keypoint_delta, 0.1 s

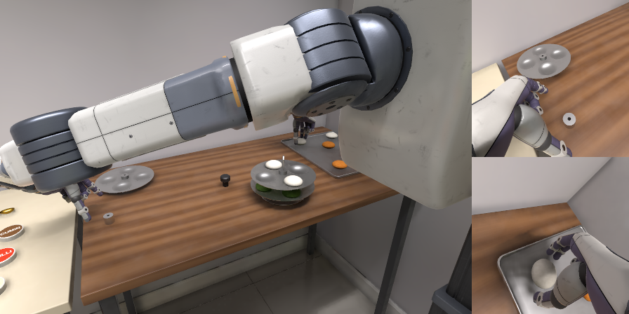R 267 452 1168, 0 100 0, 57 0 82, 67, tips 15 6 125, 24 88 125, 6 88 125, -10 40 66, -22 39 59. L -396 423 646, 44 89 8, 17 0 -99, 71, tips 15 12 123, 15 -105 124, 6 -43 75, -10 -41 66, -21 -39 59. Base. Camera 484, -1 42 91, 100 3 0

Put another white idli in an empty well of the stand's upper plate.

R501507499495501498501501505t500499500i500500500m500500500r500500500l500500500 L500500500t501500500i500500500m500500500r500500499l500500500 B500500500
